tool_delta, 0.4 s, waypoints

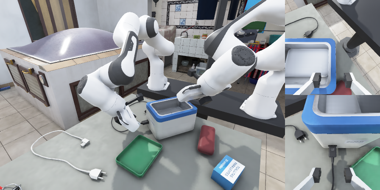R -36 409 540, 63 74 24, 35 1 -94, 45. L 223 319 575, -21 80 56, 93 0 36, 45. Camera 475, 0 46 89, 100 1 0

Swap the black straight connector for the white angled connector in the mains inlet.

R521500544500499499497 L492498539500500500500
